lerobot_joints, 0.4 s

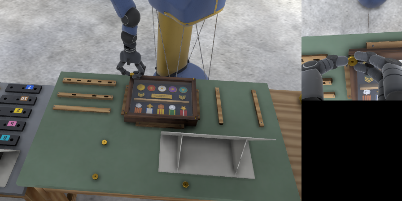R joints 21 128 -54 129 -48 12 65, 308 -708 61, 0 0 -100, 72 69 0, 13, tips 0 -20 159, 15 15 159, -15 16 160. Torso joints 631. Base. Camera 1185 -1227 1094, -51 38 -78, 59 81 1
{"j1.pos": 21.4, "j2.pos": 128.1, "j3.pos": -54.2, "j4.pos": 129.1, "j5.pos": -47.7, "j6.pos": 11.6, "j7.pos": 65.2, "grip.pos": 8, "thumb_x.pos": 0.0, "thumb_y.pos": -19.6, "thumb_z.pos": 158.6, "index_x.pos": 15.2, "index_y.pos": 15.2, "index_z.pos": 159.5, "middle_x.pos": -15.2, "middle_y.pos": 16.3, "middle_z.pos": 159.7, "t1.pos": 630.6, "forward.pos": 0.0, "left.pos": 0.0, "turn_left.pos": 0.0}

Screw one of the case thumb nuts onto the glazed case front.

{"j1.pos": 24.7, "j2.pos": 126.6, "j3.pos": -54.6, "j4.pos": 129.2, "j5.pos": -51.1, "j6.pos": 11.2, "j7.pos": 109.4, "grip.pos": 0, "thumb_x.pos": 0.0, "thumb_y.pos": -15.5, "thumb_z.pos": 156.7, "index_x.pos": 15.2, "index_y.pos": 11.8, "index_z.pos": 157.7, "middle_x.pos": -15.2, "middle_y.pos": 12.1, "middle_z.pos": 157.7, "t1.pos": 630.7, "forward.pos": 0.0, "left.pos": 0.0, "turn_left.pos": 0.0}
